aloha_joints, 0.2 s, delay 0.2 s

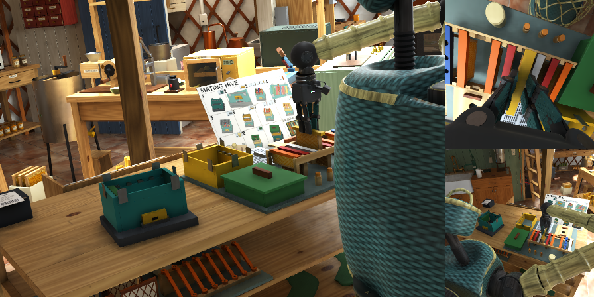R joints 134 54 53 122 -69 -78 60, 609 -249 156, 0 0 -100, 4 100 0, 18. Torso joints 597. Base. Camera -737 1053 654, 78 -56 -28, -60 -79 -10
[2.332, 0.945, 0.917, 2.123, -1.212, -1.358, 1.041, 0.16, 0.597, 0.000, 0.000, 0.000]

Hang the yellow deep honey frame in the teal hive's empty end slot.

[2.367, 0.814, 0.986, 2.058, -1.090, -1.401, 1.096, 0.08, 0.596, 0.000, 0.000, 0.000]
